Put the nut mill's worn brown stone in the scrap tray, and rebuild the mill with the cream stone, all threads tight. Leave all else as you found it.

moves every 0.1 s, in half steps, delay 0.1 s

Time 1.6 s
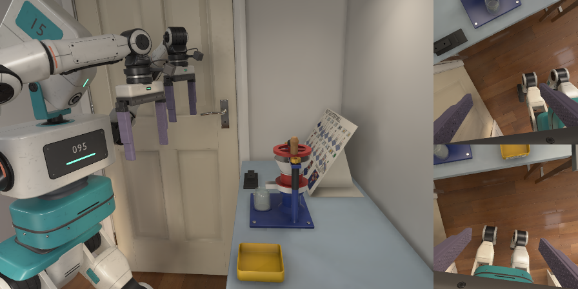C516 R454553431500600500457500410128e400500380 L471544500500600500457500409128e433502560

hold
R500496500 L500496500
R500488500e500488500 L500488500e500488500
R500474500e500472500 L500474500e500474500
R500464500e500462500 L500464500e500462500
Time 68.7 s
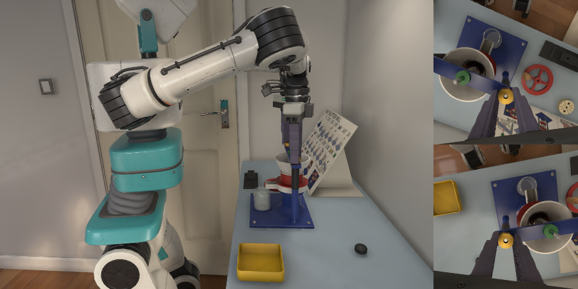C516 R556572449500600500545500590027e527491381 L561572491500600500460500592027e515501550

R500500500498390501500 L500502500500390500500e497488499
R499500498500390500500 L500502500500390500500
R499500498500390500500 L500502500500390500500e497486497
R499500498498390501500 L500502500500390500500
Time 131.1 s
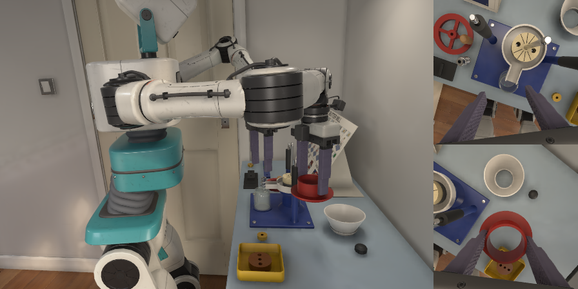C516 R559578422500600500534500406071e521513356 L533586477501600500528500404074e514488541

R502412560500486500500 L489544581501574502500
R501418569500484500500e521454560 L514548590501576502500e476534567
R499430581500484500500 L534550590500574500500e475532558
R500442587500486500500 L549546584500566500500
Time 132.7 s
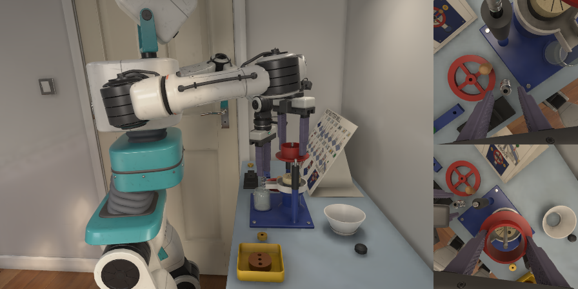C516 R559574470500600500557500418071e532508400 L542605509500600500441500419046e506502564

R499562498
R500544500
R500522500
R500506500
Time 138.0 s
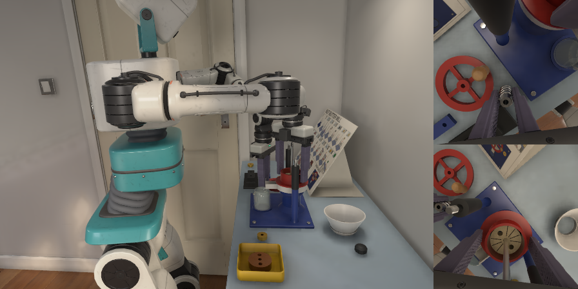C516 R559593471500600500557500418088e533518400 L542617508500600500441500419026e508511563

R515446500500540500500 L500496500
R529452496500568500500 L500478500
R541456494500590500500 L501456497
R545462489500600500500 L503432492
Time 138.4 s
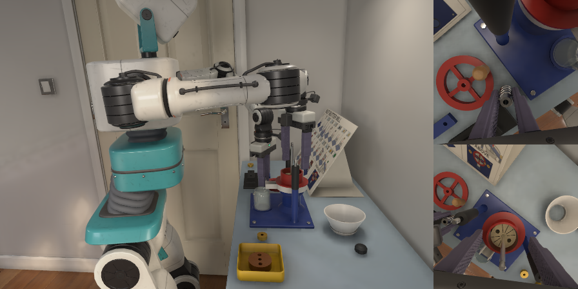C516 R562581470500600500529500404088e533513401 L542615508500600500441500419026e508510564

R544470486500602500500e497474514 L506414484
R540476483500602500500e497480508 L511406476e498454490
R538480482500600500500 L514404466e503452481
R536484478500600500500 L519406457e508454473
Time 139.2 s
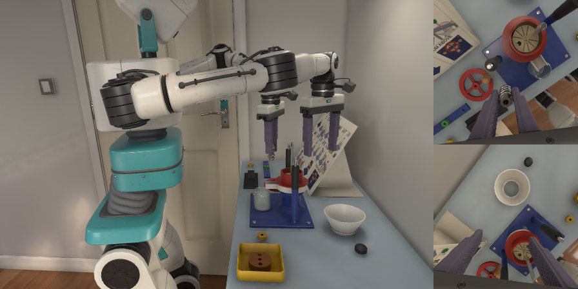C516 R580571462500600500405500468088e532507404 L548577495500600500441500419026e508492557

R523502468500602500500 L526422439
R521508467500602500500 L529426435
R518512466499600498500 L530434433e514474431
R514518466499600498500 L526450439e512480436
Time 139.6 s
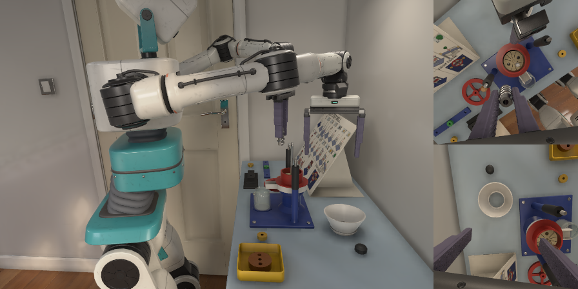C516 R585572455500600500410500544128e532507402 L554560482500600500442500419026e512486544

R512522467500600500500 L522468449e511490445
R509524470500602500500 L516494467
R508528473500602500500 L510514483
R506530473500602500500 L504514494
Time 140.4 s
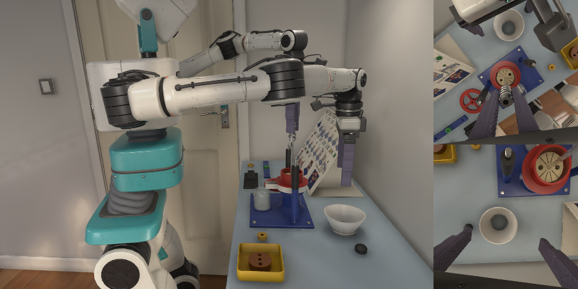C516 R589584442500600500541500591128e533511393 L559555470500600500442499418026e515485532

R499548483499600498500 L501498502
R498552486500602500500
R500556489500600500500
R501562491500592500500
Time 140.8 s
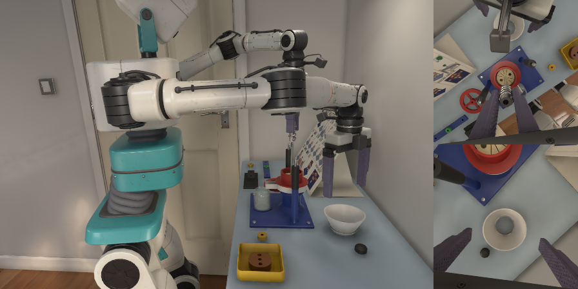C516 R589594439500600500593500536128e532516390 L559555470500600500442499418026e515485532

R500558496500580500500e502524510
R499536498500548500500e501512506
Re501502502
hold
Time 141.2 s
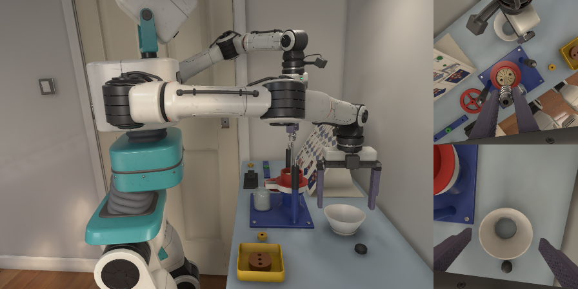C516 R589606437500600500598500481128e532520391 L559555470500600500442499418026e515485532

hold
R500500500500500500500
hold
L499500498
L499504498
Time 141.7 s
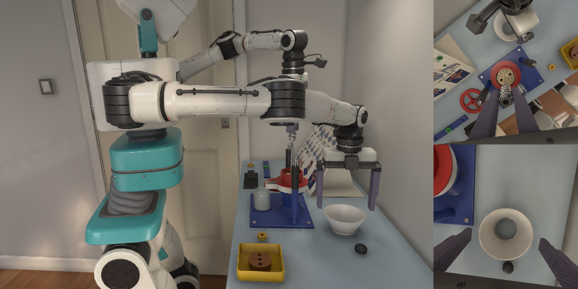C516 R589606437500600500598500480128e532520391 L559555470500600500442499418026e515485532

L502508499
L500514500
L500512500
hold
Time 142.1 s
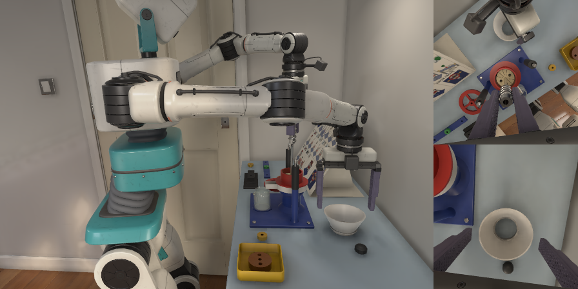C516 R589606437500600500598500480128e532520391 L559557470500600500442499418026e516486532

hold
L500500500
hold
R501506502 L500510500
R501520502 L500526500
R501530502 L501544502
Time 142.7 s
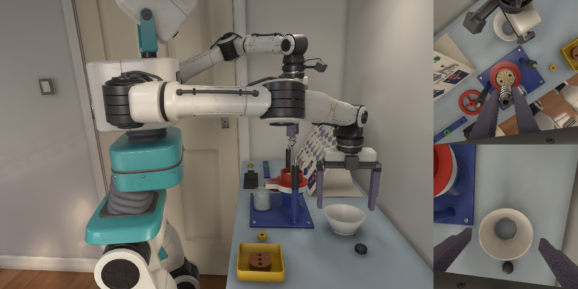C516 R589606437500600500598500480128e532521391 L559558470500600500442499418026e516486532

R500532500 L499562503e507520501
R500528500 L501572502
R500516500 L500568500
R500508500499500498460 L500564500
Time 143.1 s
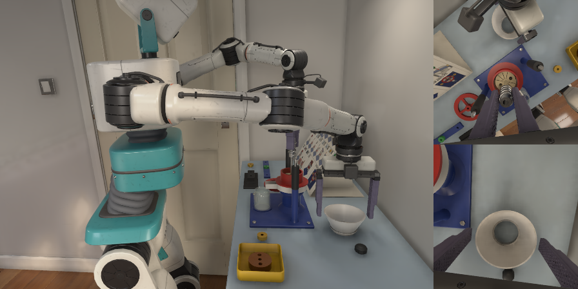C516 R589613437500600500598500480128e532524392 L559570470499600499442499418026e518491532

R500504500500500500460 L500560500
R502500499500500500460 L500546500
L500526500
R500500500500500500460 L500512500
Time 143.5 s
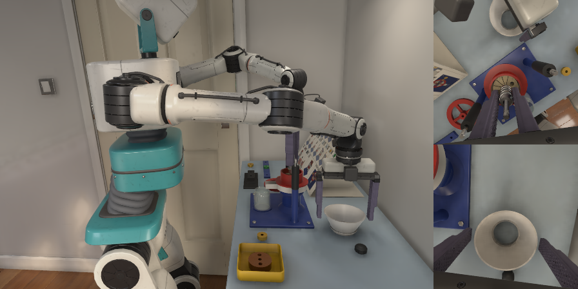C516 R589614437500600500598500480127e532525393 L559583470499600500442499418026e520498532

R500500500500500500490 L500508500
R498500501500500500490 L500506500500500500521
R498500501500500500490
L500502500
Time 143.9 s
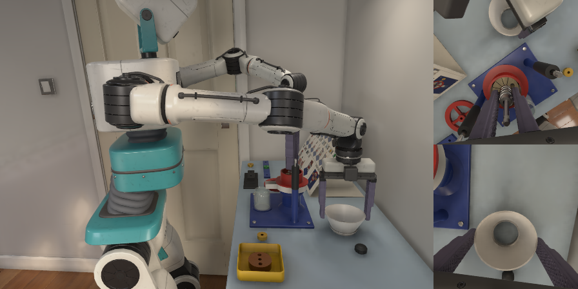C516 R589614437500600500598500480111e532525393 L559585470500600500442499418026e520499532

hold
hold
hold
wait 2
R500478500500490500500 L500478500e497482497
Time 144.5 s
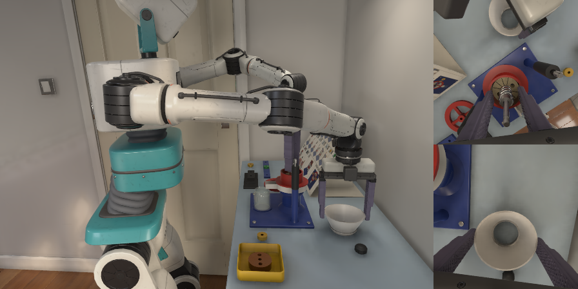C516 R589614437500600500598500480111e532525393 L559586470500600500442499418047e520499532

R500452500500472500500 L500454500
R499432503500442500500 L498430501500504500500
R497426503500414500500 L498416505500506500500
R496428506500400500500 L502410519500510500500e482458514
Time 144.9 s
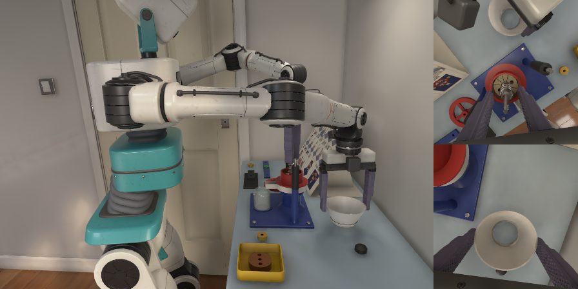C516 R589607437500600500600500496111e532520391 L559579470500600500442500419047e519494532

R494436507501398502500 L499416533500516500500e480460524
R492444508499398503500 L497436554500518500500e478470540
R491446510500398500500 L497460571500518500500e478486555
R491450510500398500500 L496490588503522501500e475504569
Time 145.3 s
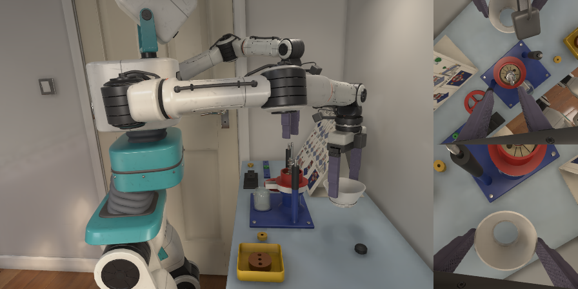C516 R587591439500600500569500572111e532513389 L559559477500600499433500426047e514486539

R491452510500398500500 L495512602503526501500e472514577
R490454513500398500500 L494530605501528502500e468524579
R488456514500398500500 L495542602500530500500e467530575
R487458514501398502500 L496550597500532500500e466532569
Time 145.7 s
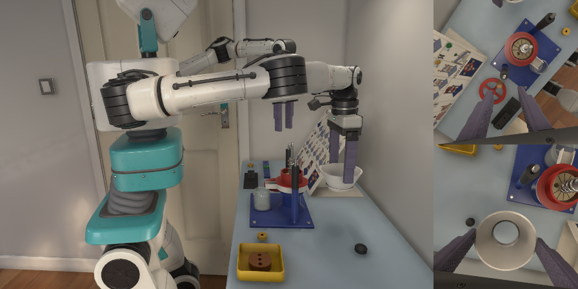C516 R586581441500600500508500600111e532509388 L558559496500600500422500437047e508489555

R487458514501398502500 L495554596500532500500e468536562
R487460514500398500500 L496560593502534499500e465536556
R486460517500398500500 L498564592502534499500e466536549
R484462518500398500500 L497564590502532499500e470536541
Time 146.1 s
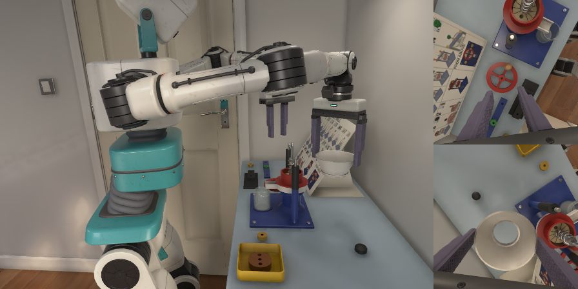C516 R582571444500600500429500570111e531505389 L557572520500600499408500461047e500497569

R482464519500398500500 L496566588500532500500e468534537
R483464520501398502500 L496568587500532500500
R481464521499396503500 L497568584502530499500
R480466524500398500500 L497572584502528499500
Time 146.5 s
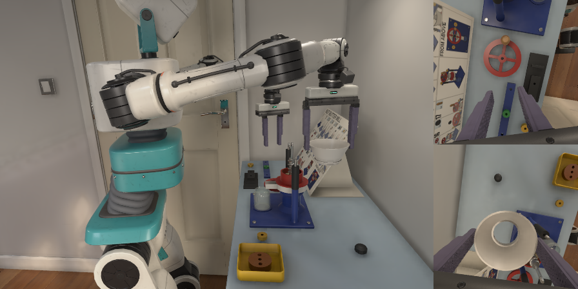C516 R578563449500600500400500499111e531502390 L556587539500600499401500485047e493505578

R476466525500398500500 L498574581500526500500
R475466528500398500500 L497576580500524500500
R473468529500398500500 L497574575502520499500e487528510
R470472532501398502500 L498568562501516497500e495524504
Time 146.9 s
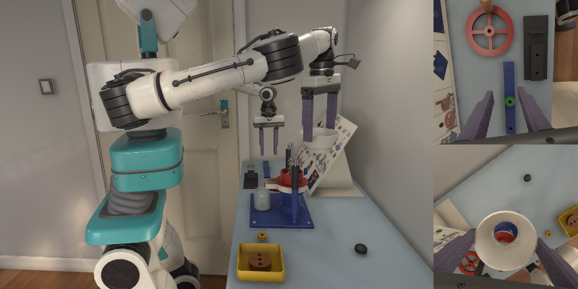C516 R573555454501600500430500429111e531499393 L555603557499600499400499505047e488513582

R467474536499398503500 L499556544501512497500e501520502
R465476541500398500500 L499532524
R460480545500400500500
R460492543500412500500 L500500500
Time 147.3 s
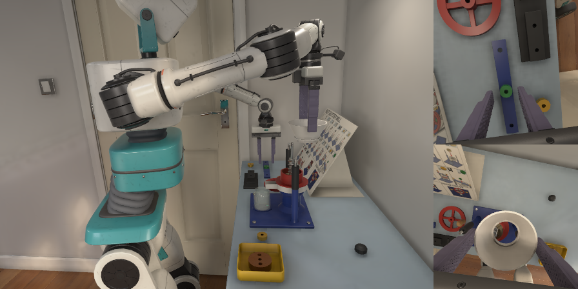C516 R567550461500600500490500400111e530497398 L555615567500600500401500514047e488517583

R463508540500426500500 L500500500500500500500
R476528525501450502500
R491546510501474502500
R498564501
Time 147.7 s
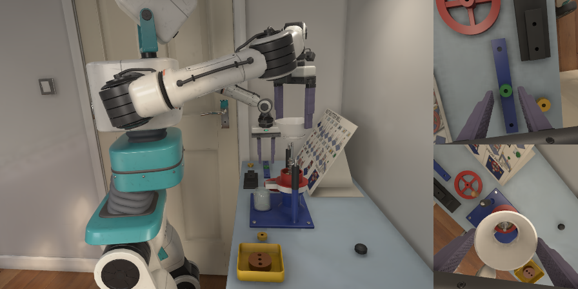C516 R559551470500600500553500415111e531499402 L555615568500600500401500514047e488517583

R500574500
R500578500
R500574500
R502560499
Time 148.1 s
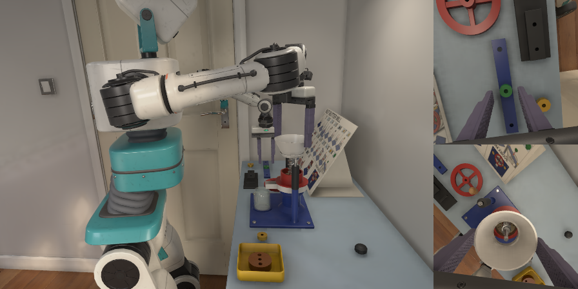C516 R558567471499600500556500417111e532507401 L555615568500600500401500514047e488517583

R500542500
R500522500
hold
hold
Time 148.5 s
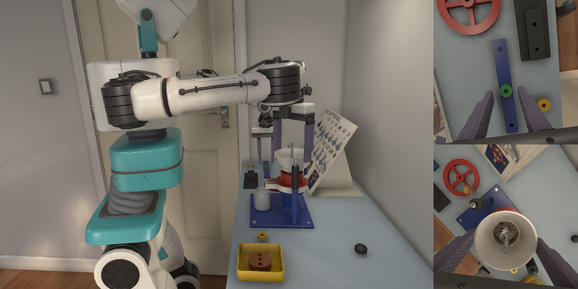C516 R559577471500600500556500417111e533512400 L555615568500600500401500514047e488517583

hold
R500498500499498498500
hold
R500502500500500500500
R499504498
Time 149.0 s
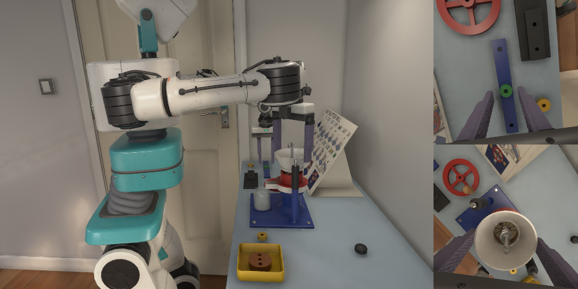C516 R559577471500600500557500418111e533512400 L555615568500600500401500514047e488517583

R499508498
R500512500
R500514500
R500512500
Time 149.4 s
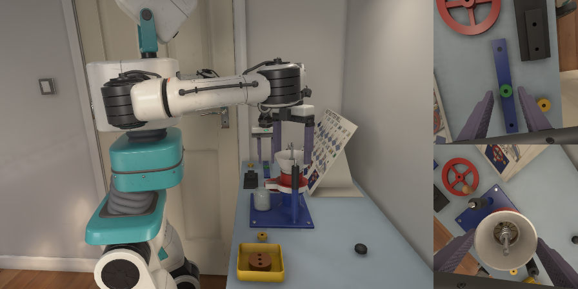C516 R559578470500600500557500418111e533513400 L555615568500600500401500514047e488517583

R500508500
hold
hold
hold
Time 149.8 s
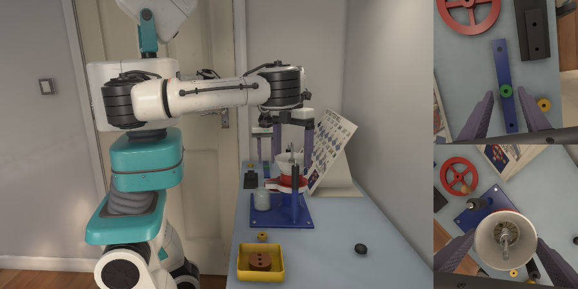C516 R559580470500600500557500418111e533514400 L555615568500600500401500514047e488517583

R500500500500500500517 L499514498
L499526498
L500532500
L502530499
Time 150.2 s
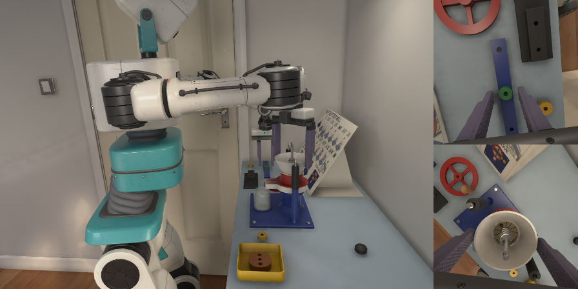C516 R559580470500600500557500418128e533514400 L555619568500600500401500514047e488518583

L502522499
L500512500
hold
hold
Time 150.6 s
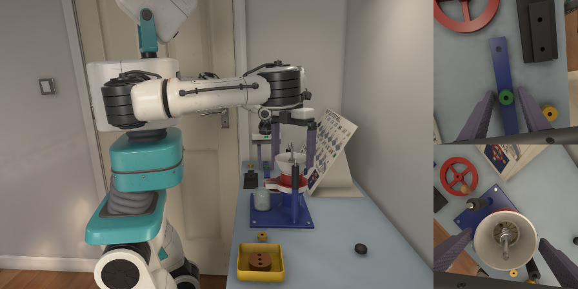C516 R559580470500600500557500418128e533514400 L555623567500600500401500514047e490521582

L500500500500500500460
L500500500500500500460
L500500500500500500460
L500500500500500500460
hold
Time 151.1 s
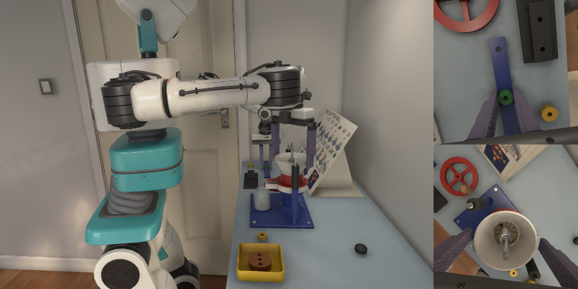C516 R559580470500600500557500418128e533514400 L555623567500600500401500514028e490521582

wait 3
R500476500 L500478500
R497452499500500500460 L500454496
R491440489500498500460 L501428482
R481440476500498500460 L501412467e494458502
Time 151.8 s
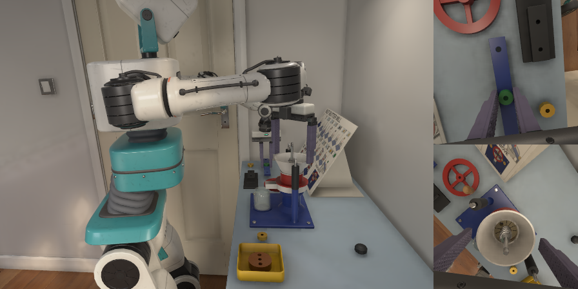C516 R558575470500600500557500418128e533511400 L555619567500600500401500514028e488519583

R466450456500496500460 L503408451
R450468439500496500460e492478425 L501412436
R441494423500496500460 L502420428
R434520417501494502469 L505422424
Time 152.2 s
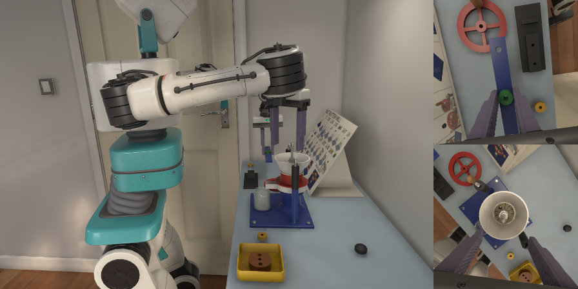C516 R553565463501600500559500419086e532505389 L555602559501600500401501514028e488510583

R436542421499492503500 L504428422
R441560427499492503500 L502430419
R449576437499492503500 L503434416e533464466
R457586444498492501500 L504436413
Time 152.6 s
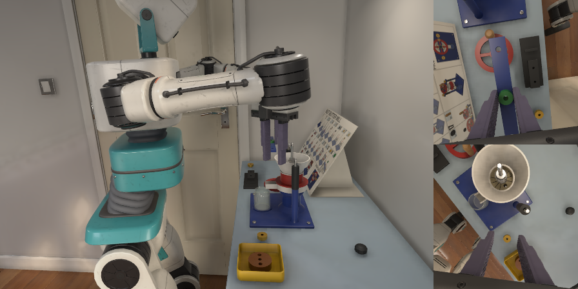C516 R538573444501600501563500422044e527510370 L556583540500600500401500514028e492504579

R463594455498494501500 L504440412
R471600462500494500500 L503442410
R479606472500494500500 L505444409e536466448
R486606482500494500500 L504446407e536462441
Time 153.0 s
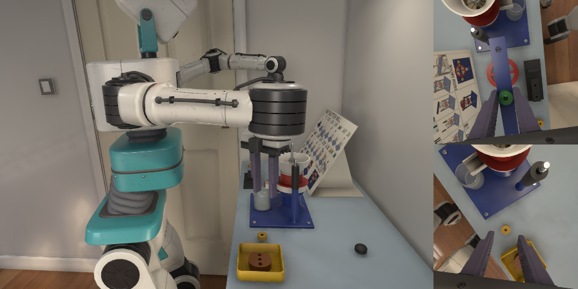C516 R530593434501600500567500426044e523520359 L557570520500600500401500514028e500497570

R492594491 L503450405
R496574495500498500500 L504454403
R498542496500498500500 L506460402
L505466400e530476422
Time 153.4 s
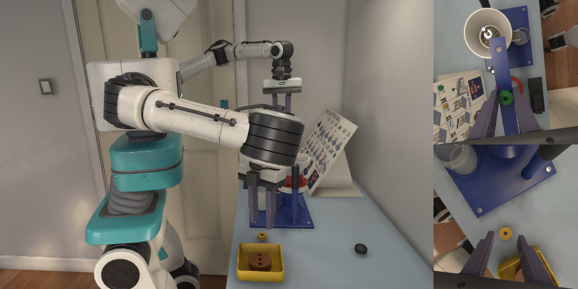C516 R527614431500600500569500428044e521530358 L557559499500600500401500514028e508490556

R500500500 L503476401
L503490405
L503512425
L501528447
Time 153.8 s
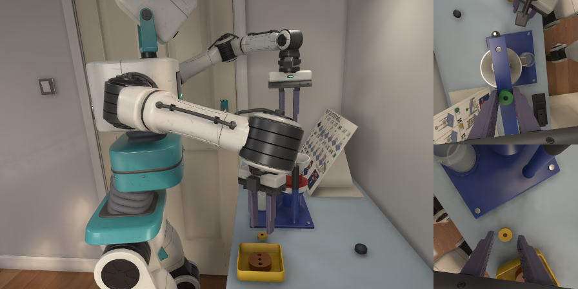C516 R527615431500600500569500428044e521531358 L558554477500600500401500514028e515487538

L501536471
L502536488e506512493
L501524497e502504499
hold
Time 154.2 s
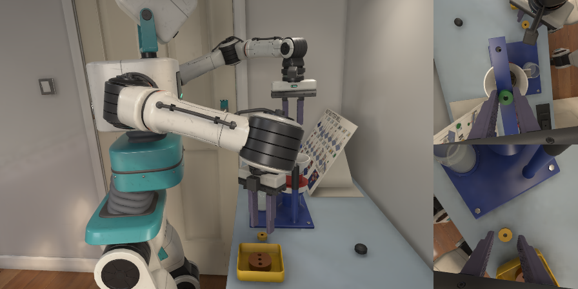C516 R527615431500600500569500428044e521531358 L559561470500600500401500514028e517490532

hold
hold
L499500503
L499504503500498500500
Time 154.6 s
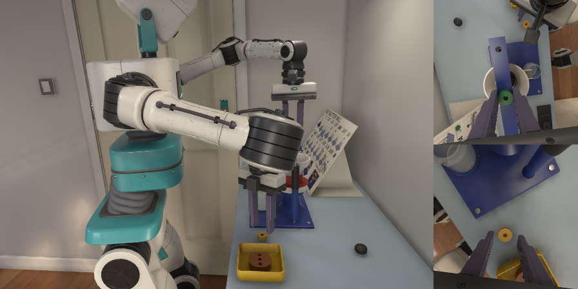C516 R527615431500600500569500428044e521531358 L559562470500600500401500514028e518490533

L499510503
L500514500
L500510500
hold
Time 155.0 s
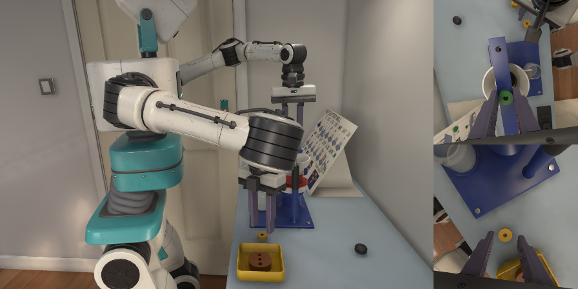C516 R527615431500600500569500428044e521531358 L559564470500600500401500513028e518491533

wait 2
L500502500
L499506498500502500500
L499514498
L500520500
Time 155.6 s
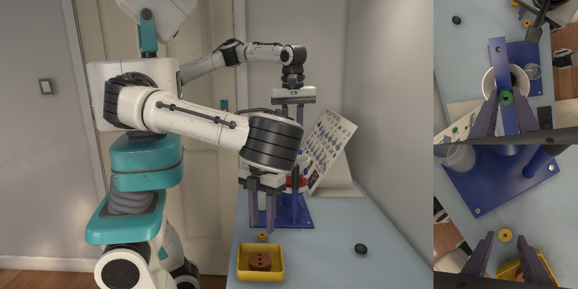C516 R527615431500600500569500428044e521531358 L559565470500600500401500513028e518492533

L500524500
L500522500
L500512500
hold
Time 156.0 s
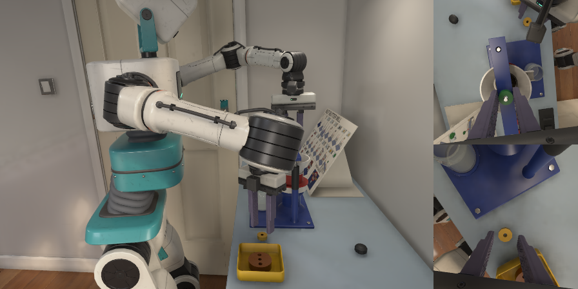C516 R527615431500600500569500428044e521531358 L559570470500600500401500514028e519494533

hold
L500514500
L500528500
L500526500
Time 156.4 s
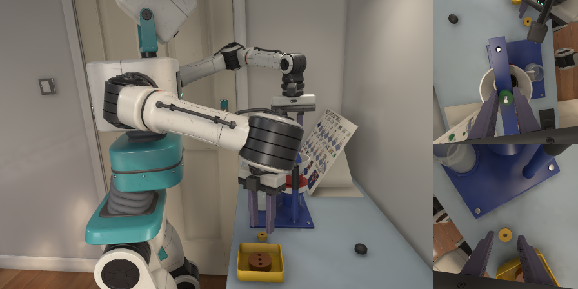C516 R527615431500600500569500428044e521531358 L559572470500600500401500514028e519495533

L502514499500500500519
hold
L500502500
R500500500
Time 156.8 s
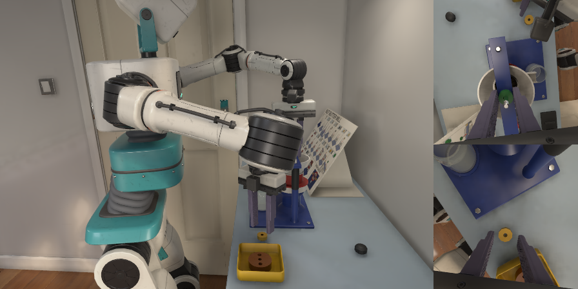C516 R527615431500600500569500428044e521531358 L559575470500600500401500514028e520497533

hold
hold
hold
hold
L500478500e495482498
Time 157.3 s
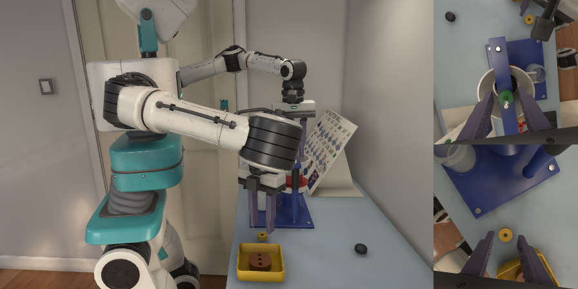C516 R527615431500600500569500428044e521531358 L559576470500600500401500514047e520497533

L499456503
L498444510500496500500
L496448521500492500497
L492462547500490500500
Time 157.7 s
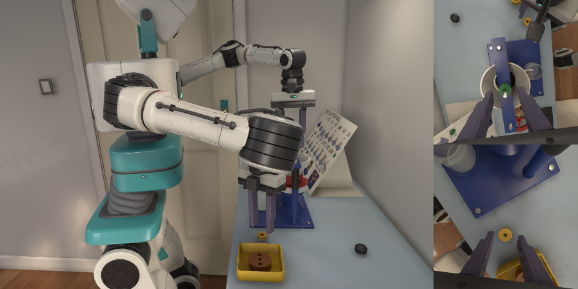C516 R527615431500600500569500428044e521531358 L559568471500600500401500513047e518493534

L487480573500486500500e475484563
L483502592501482502500e469492576
L479518600501478502500e464502583
L480528602501474502500e460512584
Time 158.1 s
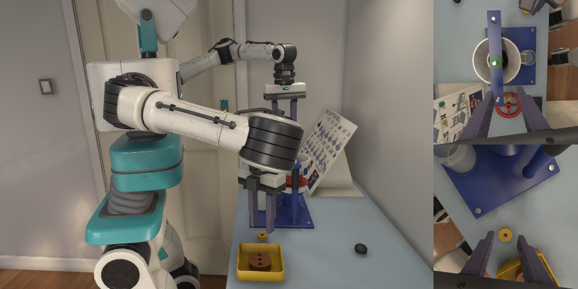C516 R527615431500600500569500428044e521531358 L555564488500600500400500500044e513490547

L480534602501474502500e457516579
L481540599500472500500e455520573
L481542599500470500500e453524568
L482544597501470502500e450524562
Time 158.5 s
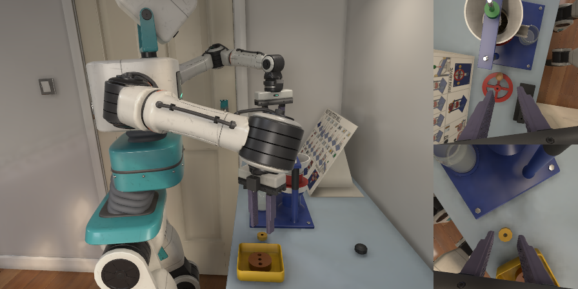C516 R527615431500600500569500428044e521531358 L551572510501600499402500479044e503493565

L482546597503470501500e450524556
L482550595503468501500e450528552
L482550595500468500500e447528549
L482552595500470500500e450528541
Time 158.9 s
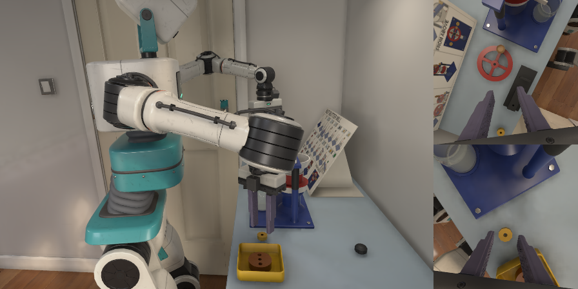C516 R527615431500600500569500428044e521531358 L548581529500600500409500459044e492499578

L483552592500470500500e450528536
L483554592502470499500
L483554592502472499500
L483556592501474502500
